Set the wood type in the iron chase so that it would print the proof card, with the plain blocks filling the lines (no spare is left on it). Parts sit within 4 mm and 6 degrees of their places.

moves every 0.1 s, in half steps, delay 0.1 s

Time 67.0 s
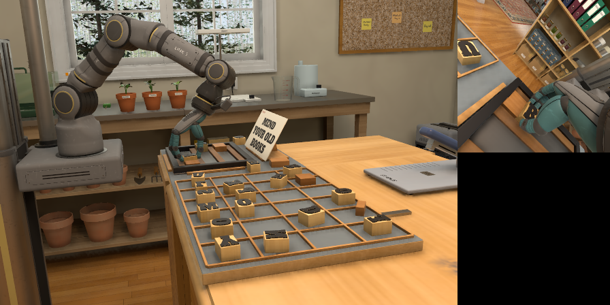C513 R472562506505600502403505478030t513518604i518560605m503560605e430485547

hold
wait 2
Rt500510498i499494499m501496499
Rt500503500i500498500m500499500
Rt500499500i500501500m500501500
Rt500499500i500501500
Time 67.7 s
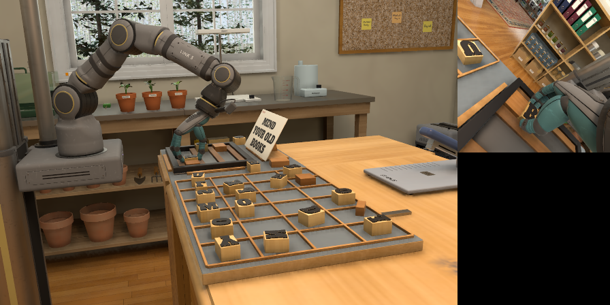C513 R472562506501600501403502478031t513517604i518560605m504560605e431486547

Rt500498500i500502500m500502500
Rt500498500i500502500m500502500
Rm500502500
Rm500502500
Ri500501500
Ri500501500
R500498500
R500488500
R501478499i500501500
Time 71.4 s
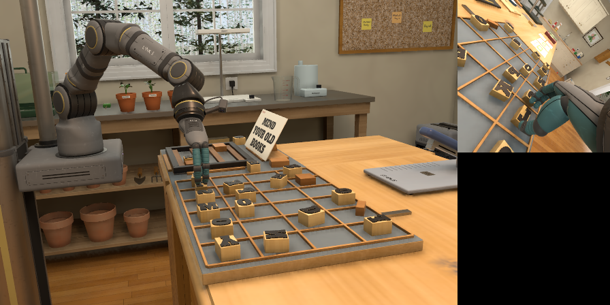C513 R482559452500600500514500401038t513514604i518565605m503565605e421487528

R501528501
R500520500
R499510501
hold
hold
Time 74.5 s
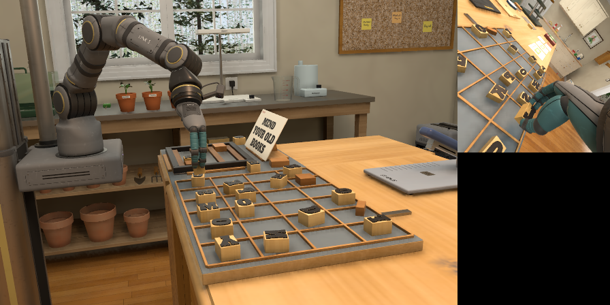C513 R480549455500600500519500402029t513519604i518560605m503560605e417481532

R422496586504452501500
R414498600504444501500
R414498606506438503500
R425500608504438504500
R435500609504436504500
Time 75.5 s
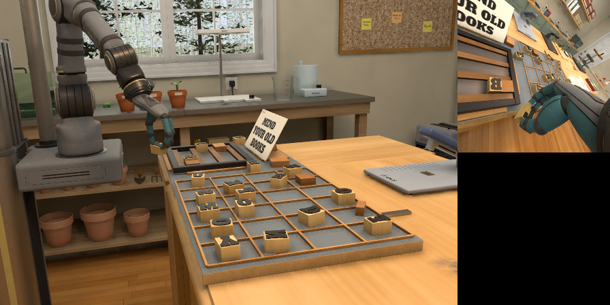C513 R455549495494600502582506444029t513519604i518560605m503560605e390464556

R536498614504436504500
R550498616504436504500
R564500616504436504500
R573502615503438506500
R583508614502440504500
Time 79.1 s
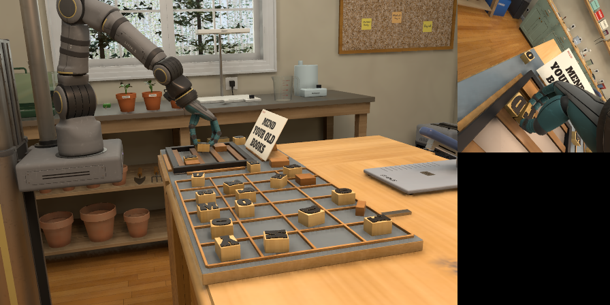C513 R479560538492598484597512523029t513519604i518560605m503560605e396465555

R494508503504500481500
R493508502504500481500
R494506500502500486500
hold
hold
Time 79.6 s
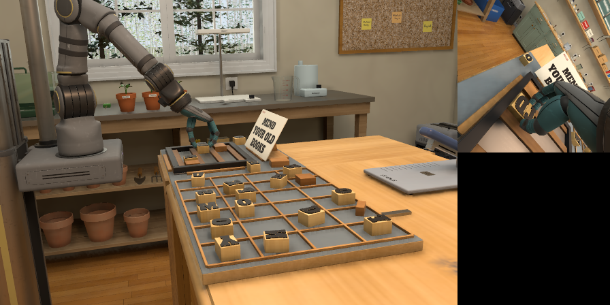C513 R478561539503599487597500523029t512518604i518560605m503560605e394465556

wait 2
Rt501510498i500494499m500497499
Rt500503500i500498500m500499500
Rt500499500i500501500m500501500
Rt500499500i500501500m500501500
Rt500498500i500502500m500502500
Rt500498500i500502500m500503500
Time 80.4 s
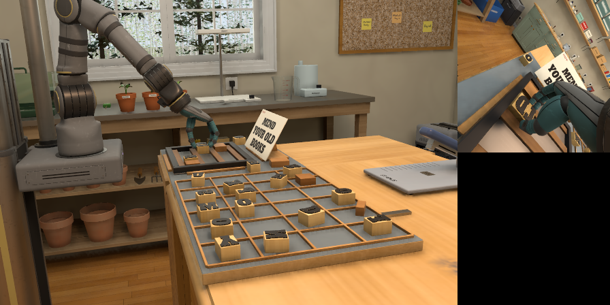C513 R478561539504599487597500523035t512515604i518563605m503563605e394465556

R501500499i500502500m500502500
Rm500502500
Rt501499500
Ri500501500
hold
R500492500
R500484500
R503472503
R507466507
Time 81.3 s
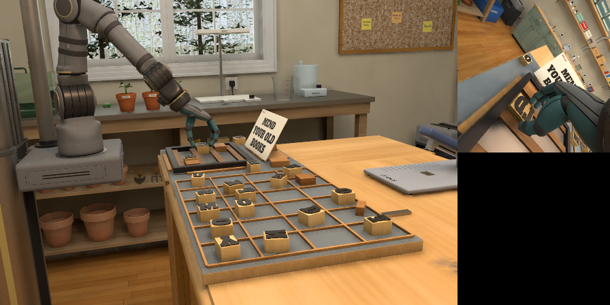C513 R478559539504599487597500523038t512514604i518564605m503565606e393464557

R523466522503500500500
R539472540506498503500
R566482567510498504500
R585492588513498504500
R598502600514498502500
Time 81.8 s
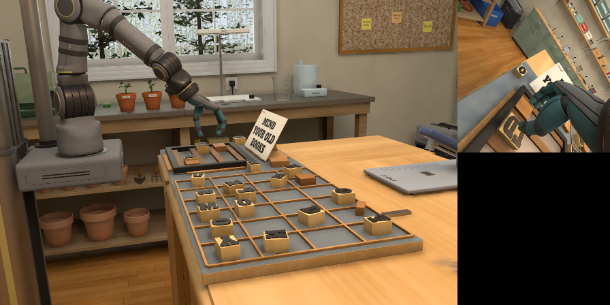C513 R484554547502599490597500524038t512514604i518564605m503565606e394464558

R599508602514498502500
R588516591511498502500
R569520573509498503500
R544522547507498501500
R523516525
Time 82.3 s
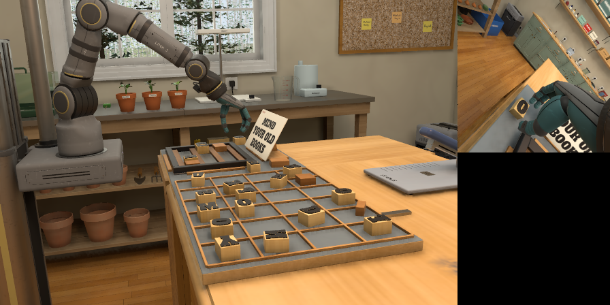C513 R503557566499600499597501526038t513514604i518564605m503565606e411470553

R510510510
hold
hold
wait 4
R501510499t500498500i500502500m501502500
R500518497
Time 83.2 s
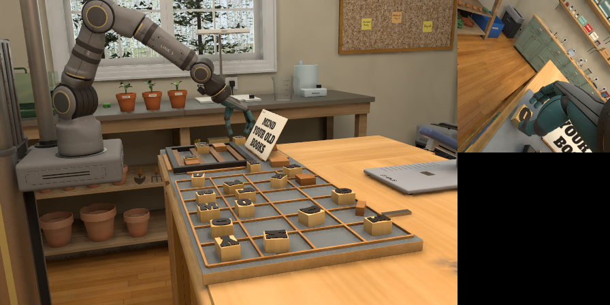C513 R504558568500600500597500526038t512514604i518564605m503565606e413471552

R500528497i500502500
R500526497
R500520500
hold
hold
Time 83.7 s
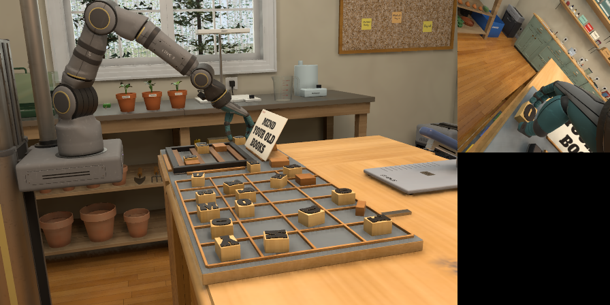C513 R504563567500600500597500526041t512513604i518566605m504567606e415472551

hold
hold
Rt500505500i500495500m500495500
hold
Rt500505500i500495500m500494500
Rt500504500i500495500m500495500
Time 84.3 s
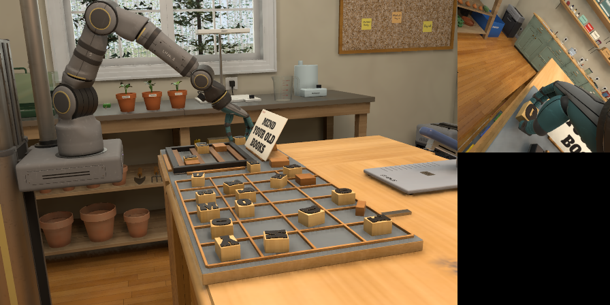C513 R504563568500600500597500526034t512516604i518562605m504563606e415472551

Ri500498500m500499500
Rt501508499i500496500m500498499
Rt501514497i500493498m500497498
Rm500496498
Rt501514497i500491498m500494499
hold
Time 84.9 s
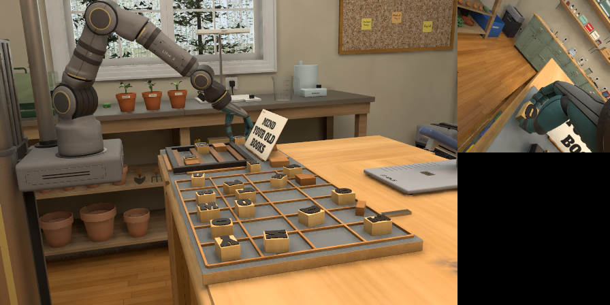C513 R504563568500600500597500526030t513519604i518560605m504561605e415472551

Rm500494499
hold
R501492499
R501480499
R501462499
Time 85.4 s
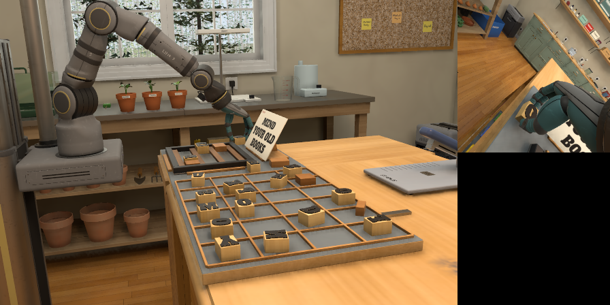C513 R504562567500600500597500526030t513518604i518560605m504561606e415472551

R500446500
R499440499
R496444493
R484460474499502501500
R467478450499502504500
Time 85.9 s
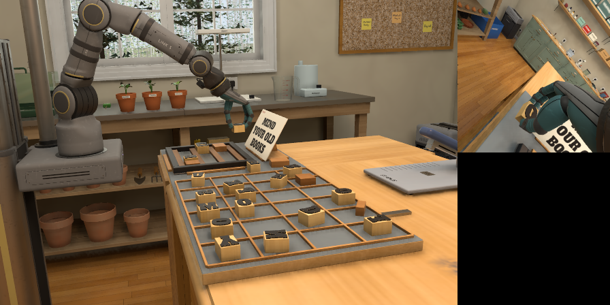C513 R503551566500600500597500526030t513518604i518560605m504561606e409469553

R447492420497504509500
R430496396498504511500
R420502378496504513500
R416506374496504513500
R420512383498502511500
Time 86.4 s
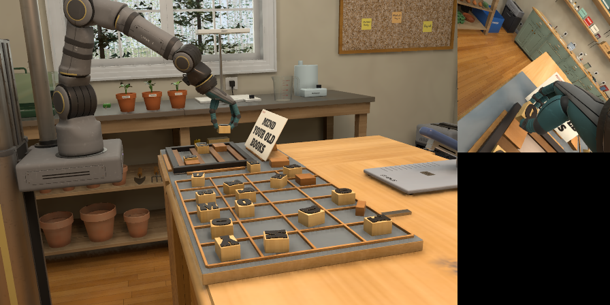C513 R491551548494600498597506523030t513518604i518560605m504561606e402467552

R435516403499502510500
R454518432499502507500
R473518458
R488512481
R496506493
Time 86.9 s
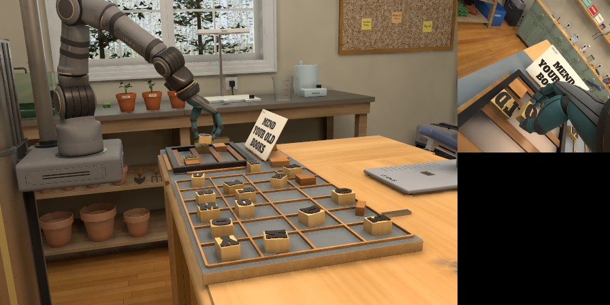C513 R480554531489599497597512522030t513518604i518560605m504561606e397466551

hold
hold
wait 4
R503506503501500501500
R504514504
R504524504
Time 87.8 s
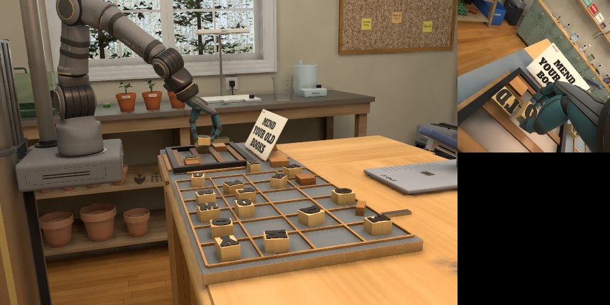C513 R479555532488599497597512522030t513518604i518560605m504561606e398466550

R501528501500500503500
R500526500
R500522500
R503514500
R504508501501500499500
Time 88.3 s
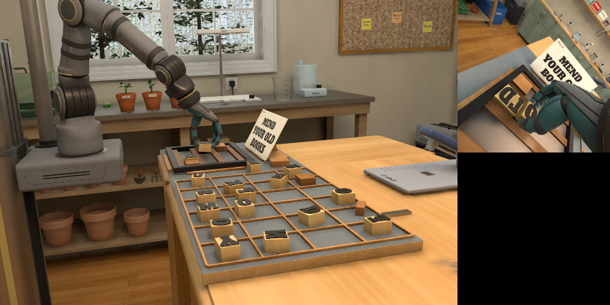C513 R480559532487599497597513522030t513518604i518560605m504561606e400467548

R503506503503500491500
R497506503502500486500
R494508503504500481500
R493508502504500481500
hold
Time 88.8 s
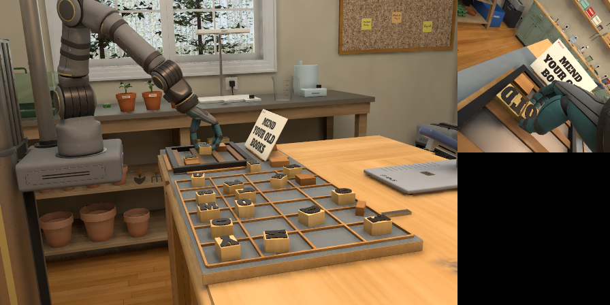C513 R480561532495600499597505522029t513518604i518560605m504560606e398467547

R497504500501500493500
hold
hold
hold
hold
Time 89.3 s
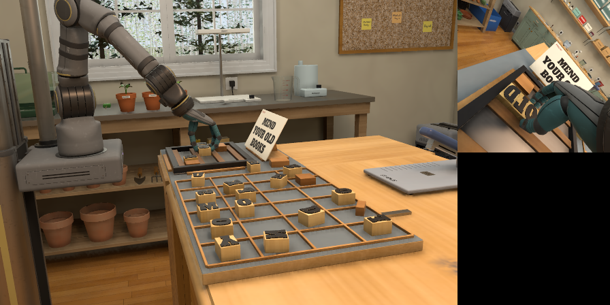C513 R479562532499600500598501522029t513518604i518560605m504560606e398467547

Rt500507499i499496499m500497499
Rt500499500i500499500m500499500
Ri500501500m500501500
Rt500499500i500502500m500502500
Rt500498500i500503500m500503500
Rt500498500i500503500m500503500
Rt500497500
Rt500498500m500502500
hold
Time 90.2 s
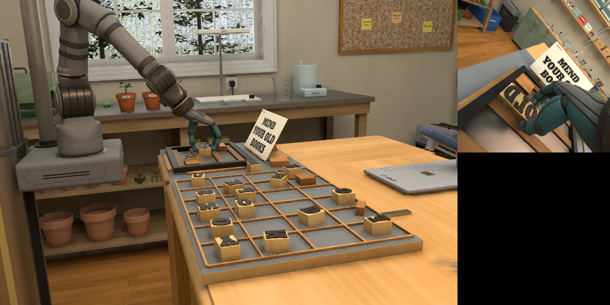C513 R479562532499600500598501522039t512514605i518564605m504565606e398467547

hold
Rt501500500
hold
R501492499
R500478500
R500464500
R501454501
R501454501
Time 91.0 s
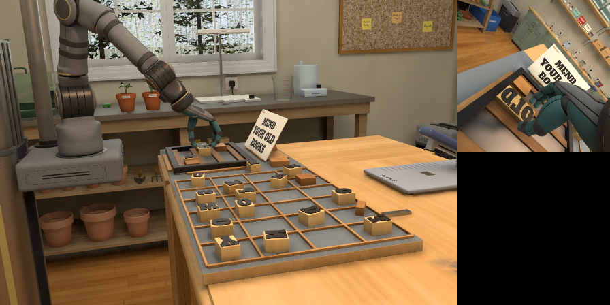C513 R479557532499600500598501522039t513514605i518564605m504565606e396466550

R503460500
R500472500
R501484499
hold
hold
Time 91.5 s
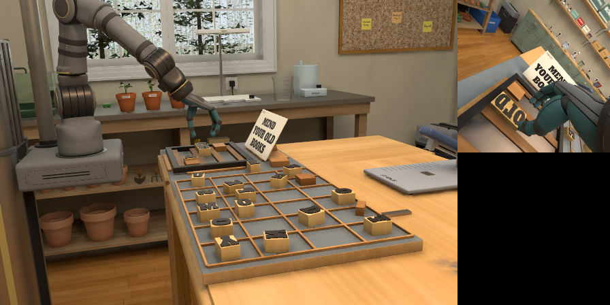C513 R479552532499600500598501522039t513514605i518564605m504565606e394465553

hold
hold
B500496500
B500488500
B500479500
B500470500
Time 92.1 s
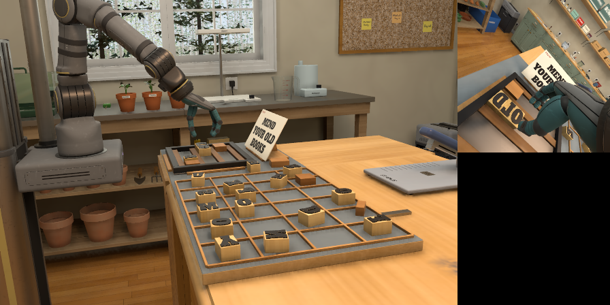C513 R480552529499600500598501522039t513514605i518564605m504565606e395465549

B500462500
B500454500
B500447500
B500440500
B500435500
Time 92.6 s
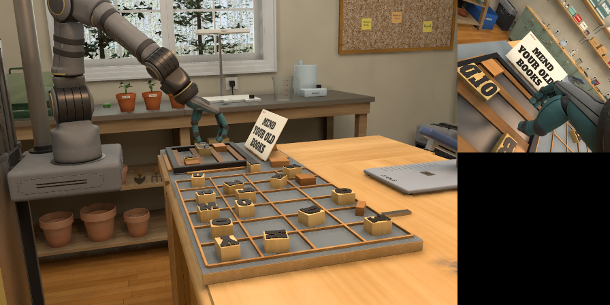C513 R485552509499600500598501522039t513514605i518564605m504565606e399465532

B500430499
B500427499
B500424500
B501423500
B501423500
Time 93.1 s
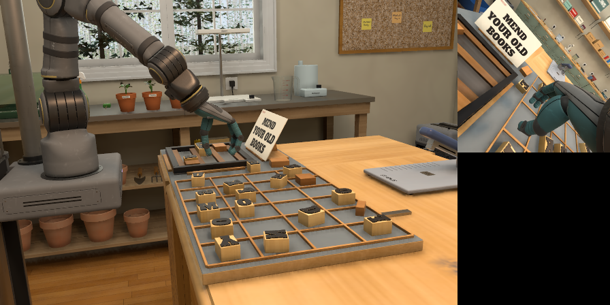C513 R494552470499600500598501522039t513514605i518564605m504565606e409465491

B500424500
B500426500
B500429500
B500433500
B500437500
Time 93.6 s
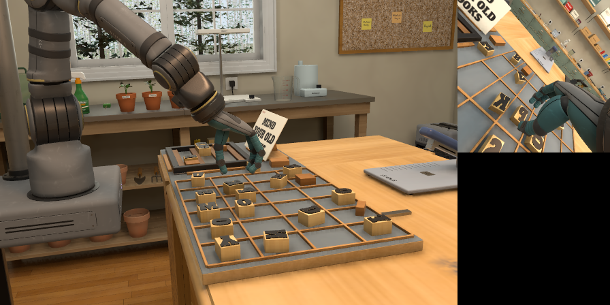C513 R502552434499600500598501522039t513514605i518564605m504565606e417465455

B500443500
B500450500
R500500503 B500458500
B500466499
B500475499
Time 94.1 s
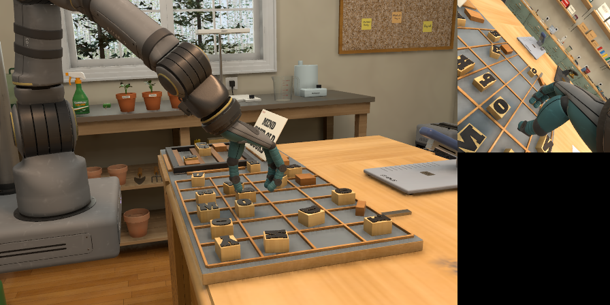C513 R507552412499600500598501522039t513514605i518564605m504565606e422465435

B500484500
B500492500
hold
hold
hold
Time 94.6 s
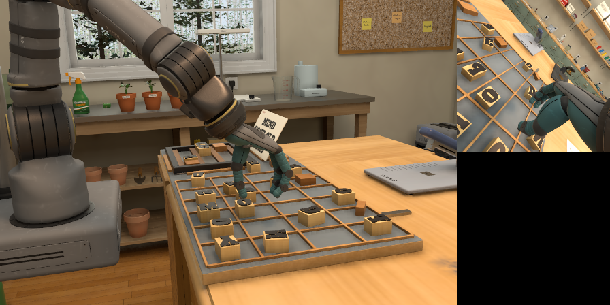C513 R509552407499600500598501522039t513514605i518564605m504565606e424465428

hold
hold
R507500501500496500500
R516502504500492500500
R536504509500478500500
R560506515500464500500
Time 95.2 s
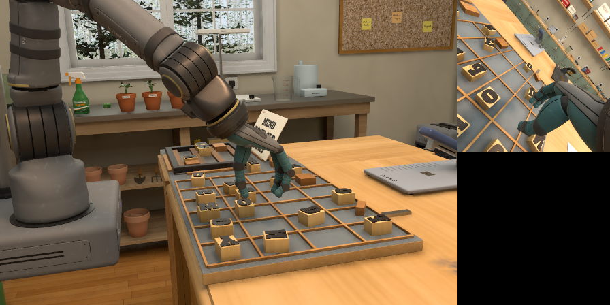C513 R511552407499600500597501526039t513514605i518564605m504565606e425466426

R586506523500446500500
R606504528501434499500
R617502531501426499500
R621502532501424499500
R621506532500424497500
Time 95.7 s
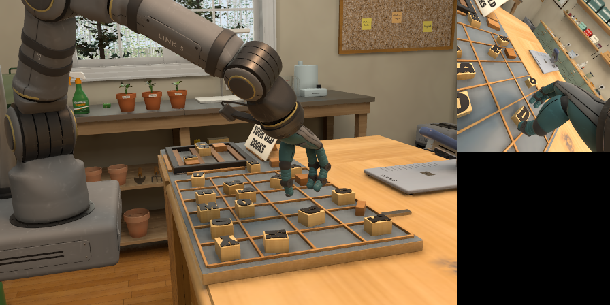C513 R531553413499600500575501566039t513514605i518564605m504565606e443477410

R615512529500428497500
R600520525500438497500
R578526519499452499500
R550524511499470499500
R526520505
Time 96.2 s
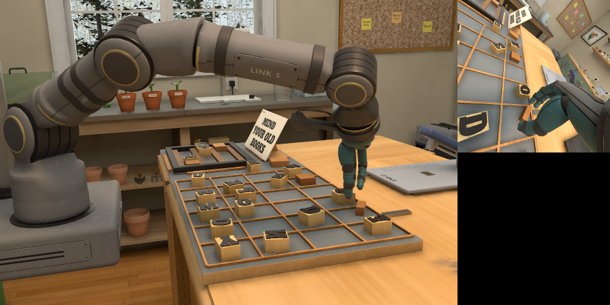C513 R550557418499600500541500591039t513514605i518564605m504565606e467502409

hold
R503504500501498499500
hold
hold
hold
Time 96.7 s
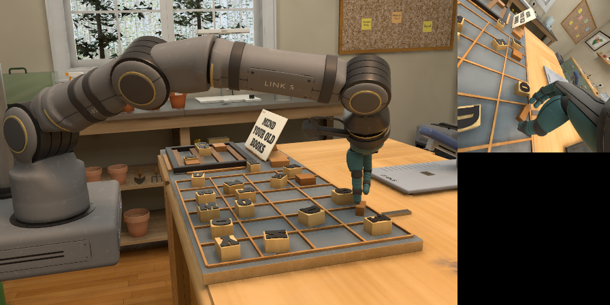C513 R552558419500600500538500592039t513514605i518564605m504565606e468505409

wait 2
R503504503t500498500i500502500m500501500
R504512507
R506522511i500502500
R507526513497498500500
R505526510
R503520506
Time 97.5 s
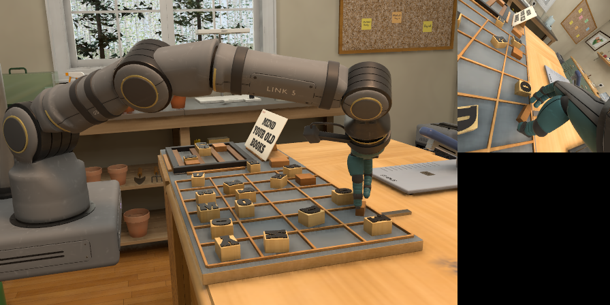C513 R552561420500600500538500592042t513512605i518566605m504566606e469507410

R500514500500500500500
R500506500
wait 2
Rt500503500i500497500m500497500
Rt500506500i500495500m500494500
hold
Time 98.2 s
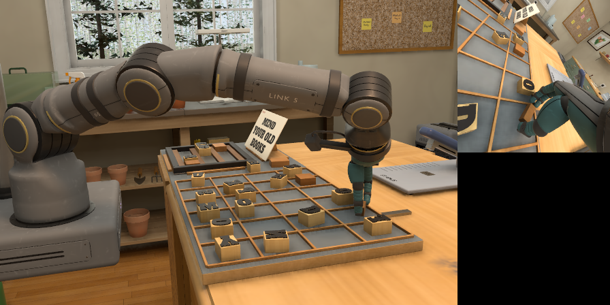C513 R553564421500600499538501593040t513513605i518565605m504565606e470508410

Rt500505500i500495500m500495500
Rt500501500i500499500m500499500
Rt500506499i500497499m500498499
Rt500511498i499494499m500496499
Rt501514497i499492498m500495498
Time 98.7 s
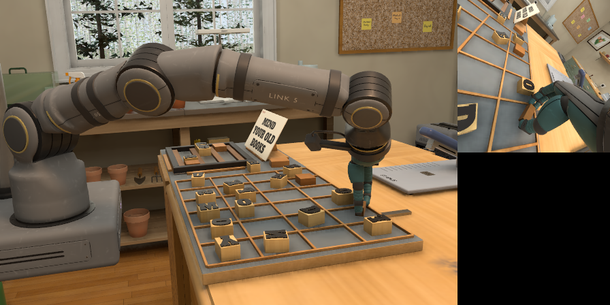C513 R553564421500600499538501593031t513517605i518561605m504561606e470508410

hold
Rt501514497i500491498m500494498
hold
hold
R500496500
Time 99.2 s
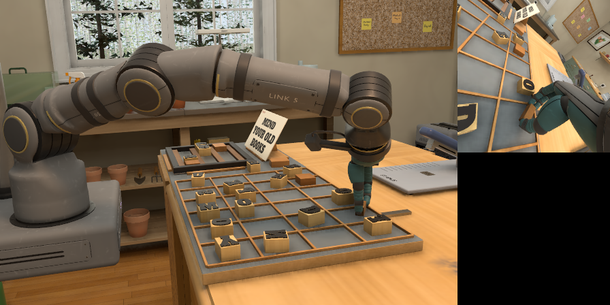C513 R553564421500600499538501593030t513518604i518560605m504560605e470508410

R500484500
R500468500
R500448500
R499434501
R495434506500502500500
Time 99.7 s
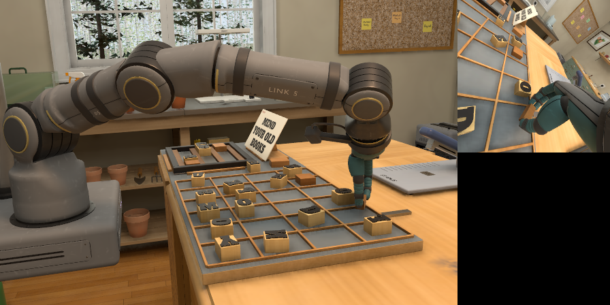C513 R553559420500600499538501593030t513518604i518560605m504560605e469506411

R490444513500504500500
R477464536500510500500
R462482561499516501500
R442492588499522501500
R428498608497526503500
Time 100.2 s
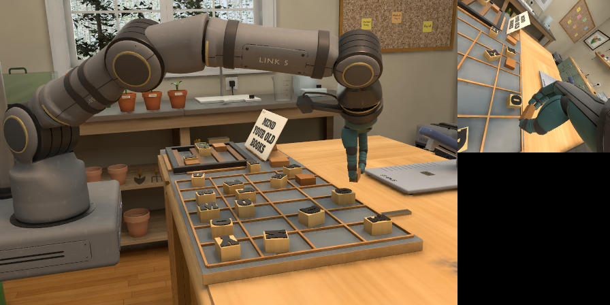C513 R549550427500600499543501590030t513518604i518560605m504560605e462492412

R419500618497530503500
R415502626497532503500
R415502626497532503500
R413502627497532503500
R415502626496532504500
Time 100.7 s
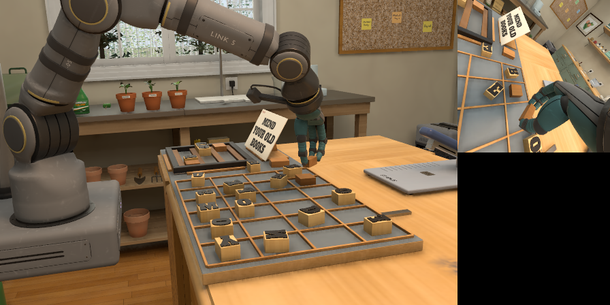C513 R532549451498600497562503578029t513518604i518560605m504560605e445473423

R415500626496532504500
R416500624499532504500
R416500624499532504500
R416500624499532504500
R417498626499532504500
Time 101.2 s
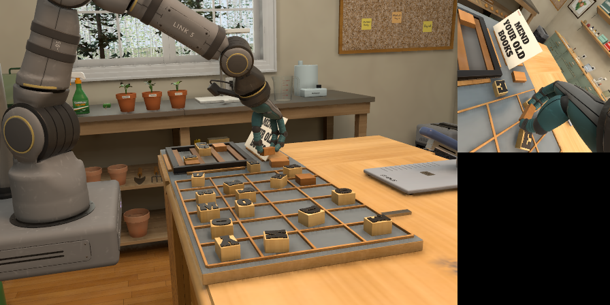C513 R514550477495600495578507562029t513518604i518560605m504560605e431466437

R417498626499532504500
R419498624499532504500
R419500624500532506500
R420500625500534503500
R420504623500534503500
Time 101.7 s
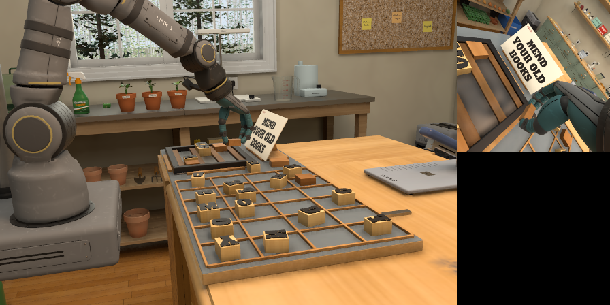C513 R498550501491599495589510545029t513518604i518560605m504560605e427465443

R424510618500532503500
R435518598500526503500
R449524578502522504500
R467524549
R484520526501508501500
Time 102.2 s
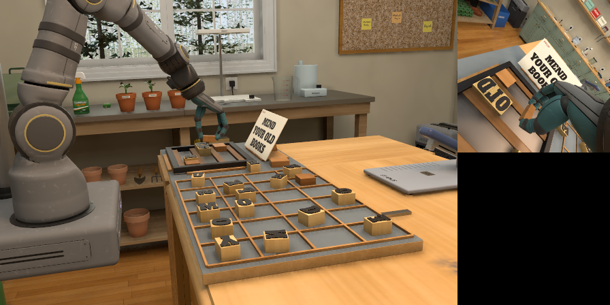C513 R483552523488599496596512526029t513518604i518560605m504560605e432468452

R495514509
hold
hold
hold
hold
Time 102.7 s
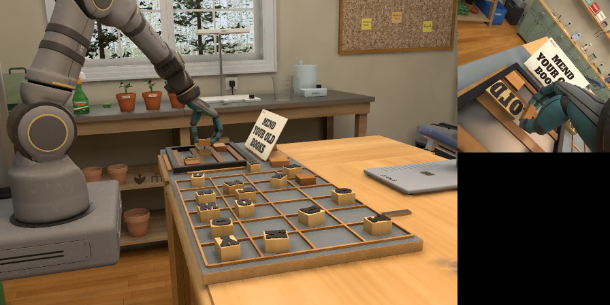C513 R481555527488599497597513522029t513518604i518560605m504560605e434470455

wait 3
R501498499
R503498497
hold
R503498497
hold
hold
R503506497
R504514496500498503500
R504524496
R503528497
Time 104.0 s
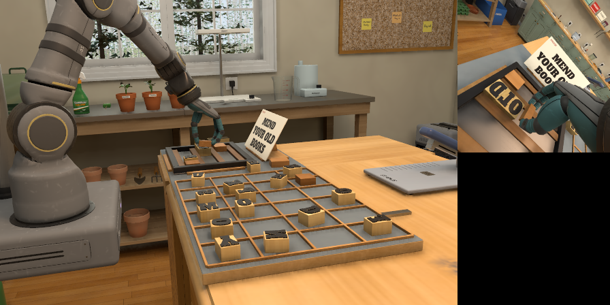C513 R481556527487599497596513523029t513518604i518560605m504560605e434470455

R503528497
R501522499
R504512498
R504506498501500499500
R503504500501500493500
